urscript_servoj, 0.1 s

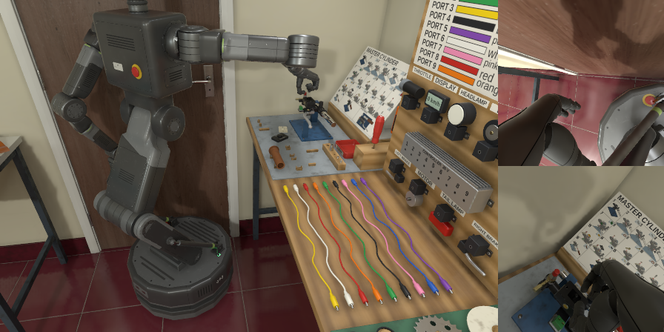R joints 87 63 -104 103 40 -62 86, 528 -367 983, 11 -2 -99, 89 -44 11, 6, tips 18 31 106, 18 63 108, 6 43 74, -10 40 66, -21 39 60. L joints -44 6 1 76 3 -39 89, -70 257 531, -11 -55 -83, 5 -84 54, 96, tips 15 12 123, 21 -106 124, 4 -106 125, -13 -107 122, -28 -104 102. Torso joints 383. Base. Camera -740 -973 1484, 68 50 -54, 59 -81 0
servoj([1.5120, 1.0978, -1.8081, 1.7998, 0.6935, -1.0810, 1.4988]) # right
rq_move(238) # right
set_thumb([0.018, 0.031, 0.106]) # right
set_index([0.018, 0.063, 0.108]) # right
set_middle([0.006, 0.043, 0.074]) # right
set_ring([-0.010, 0.040, 0.066]) # right
set_little([-0.021, 0.039, 0.060]) # right
servoj([-0.7713, 0.1124, 0.0240, 1.3332, 0.0594, -0.6830, 1.5580]) # left
rq_move(0) # left
set_thumb([0.015, 0.012, 0.123]) # left
set_index([0.021, -0.106, 0.124]) # left
set_middle([0.004, -0.106, 0.125]) # left
set_ring([-0.013, -0.107, 0.122]) # left
set_little([-0.028, -0.104, 0.102]) # left
set_torso([0.383])
set_base([0.000, 0.000, 0.0000])

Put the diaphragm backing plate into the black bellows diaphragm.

servoj([1.4499, 1.0905, -1.8137, 1.9235, 0.6207, -1.1884, 1.6454]) # right
rq_move(229) # right
set_thumb([0.017, 0.029, 0.107]) # right
set_index([0.017, 0.064, 0.108]) # right
set_base([0.000, 0.000, 0.0001])
